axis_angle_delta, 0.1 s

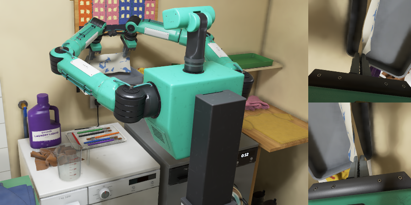R 812 -67 460, 47 2 -88, 88 0 47, 3. L 812 129 460, 48 0 -88, -88 1 -48, 3. Base. Camera -1011 776 991, 80 -46 -38, -48 -88 5

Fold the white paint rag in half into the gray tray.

right position: 0.0 -0.1 0.0; rotation: -0.80 0.25 -0.54 0.2; gripper: 0.0
left position: 0.0 0.1 0.0; rotation: 0.78 -0.04 0.63 0.3; gripper: 0.6
